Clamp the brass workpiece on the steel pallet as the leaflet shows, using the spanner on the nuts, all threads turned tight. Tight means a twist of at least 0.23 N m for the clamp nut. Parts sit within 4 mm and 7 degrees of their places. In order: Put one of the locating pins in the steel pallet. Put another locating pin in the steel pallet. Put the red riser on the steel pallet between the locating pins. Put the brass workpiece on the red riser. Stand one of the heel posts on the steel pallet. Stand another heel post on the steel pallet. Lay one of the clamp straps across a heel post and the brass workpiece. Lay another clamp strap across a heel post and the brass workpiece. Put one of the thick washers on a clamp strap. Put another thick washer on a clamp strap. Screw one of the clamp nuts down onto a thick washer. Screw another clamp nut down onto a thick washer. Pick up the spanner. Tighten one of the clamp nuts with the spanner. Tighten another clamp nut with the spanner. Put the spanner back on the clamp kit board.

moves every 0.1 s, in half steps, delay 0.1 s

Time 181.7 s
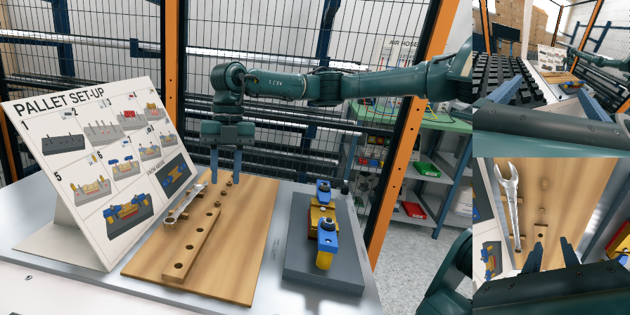C521 R492571398502597474600499503035e557523446 L589520245428507569569497572110e671562247

R430520543490546504500
R449522529495528503500
R468522517
R484518508
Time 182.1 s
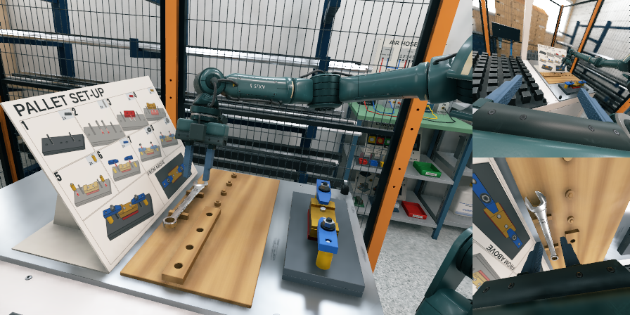C521 R479575406493595469597500477035e556524443 L589520245428507569569497572110e671562247

R494514501
R500508500500500500500
hold
hold
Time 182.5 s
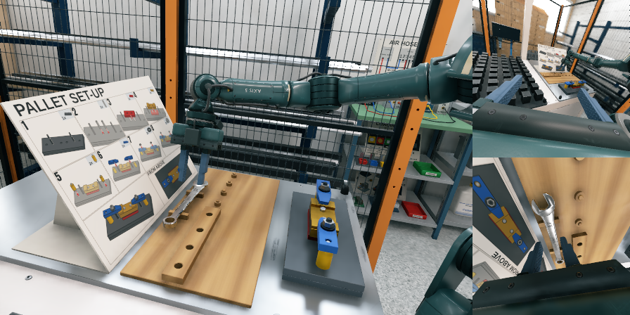C521 R477578408492595469597500477035e555525441 L589520245428507570569497572110e671562247

hold
R503514501
R507530500501502502500
R506538499
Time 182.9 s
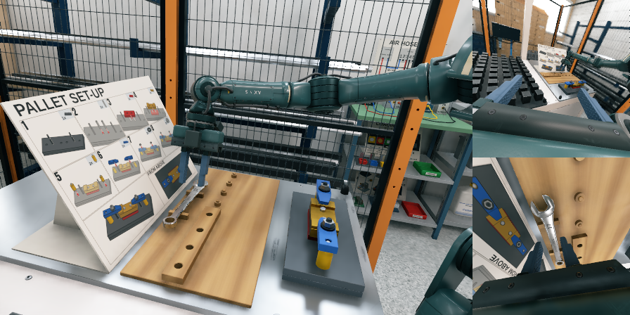C521 R478580408492595469597500476035e555526441 L589520245428507570569497572110e671562247

R504536500
R500528500
R500518500
hold
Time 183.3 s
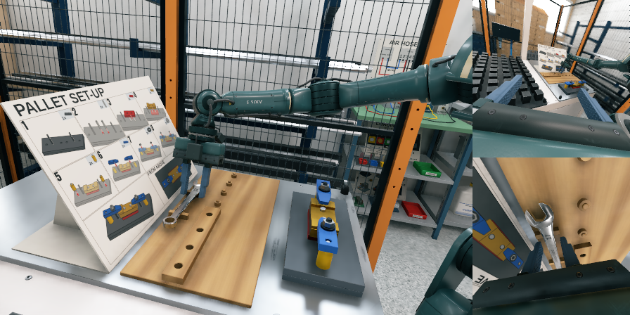C521 R478587408491595469597501476035e556528441 L589520245428507570569497572110e671562247

hold
R500500500500500500475
hold
hold
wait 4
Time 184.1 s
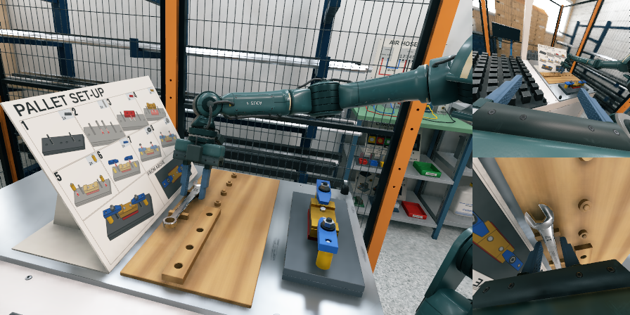C521 R478587408491595469597501476026e556529441 L589520245428507570569497572110e671562247

hold
hold
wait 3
R500484500
R502466496
